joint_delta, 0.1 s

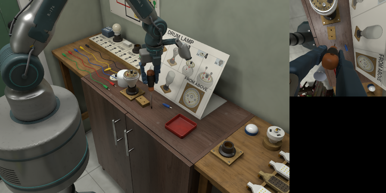R joints 34 34 114 2 33 104, 442 -271 156, 0 2 -100, 65 -76 -2, 32. Torso joints 263. Base. Camera -466 -731 863, 69 39 -62, 46 -88 -4

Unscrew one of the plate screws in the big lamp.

R478509493416510593495 B500500500
